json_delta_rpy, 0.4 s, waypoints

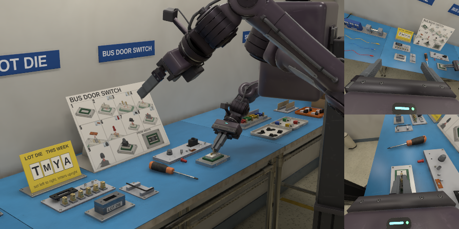R 357 -174 954, 19 77 -61, 97 -23 1, 6. L 255 462 1328, 73 -22 -64, -16 -97 16, 110. Base. Camera -199 1287 1510, 44 -86 -26, -89 -46 0

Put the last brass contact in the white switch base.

{"right": {"position": {"x": -0.1, "y": 0.2, "z": -4.5}, "rotation": {"roll": -0.2, "pitch": 0.4, "yaw": 0.0}, "grip": 0.00}, "left": {"position": {"x": 0.1, "y": -0.2, "z": 0.0}, "rotation": {"roll": 0.0, "pitch": -0.1, "yaw": 0.0}}}
